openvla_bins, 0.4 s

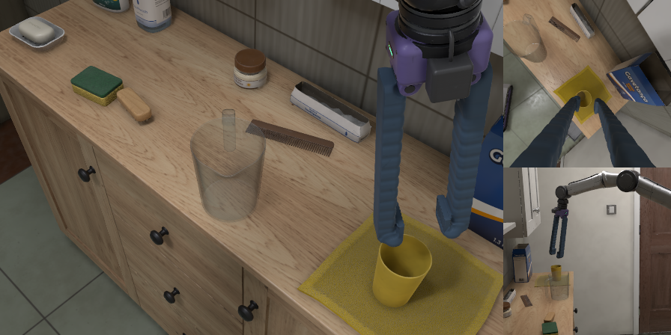R 214 66 679, 19 61 77, 98 -16 -12, 47. Camera 744, 1 -67 -74

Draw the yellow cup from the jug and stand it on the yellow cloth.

106 119 107 127 128 128 120
